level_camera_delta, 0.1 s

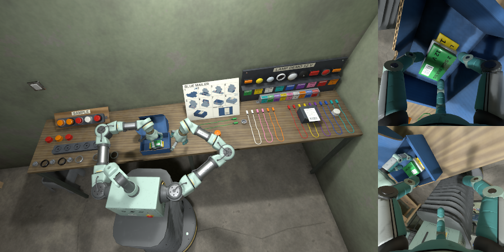R -218 1247 688, -42 91 2, 51 25 -82, 96, tips 0 -56 147, 48 28 146, -48 28 147. L -393 1341 757, 0 100 -1, -90 0 44, 77, tips 0 47 147, 40 -23 147, -41 -24 147. Base. Camera 2238, -9 83 55, 99 10 0

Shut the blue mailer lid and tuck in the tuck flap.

R500500500500500500501t500500500i500500500m500500500 L500486500500500500501t500500500i500500500m500500500 B500500500
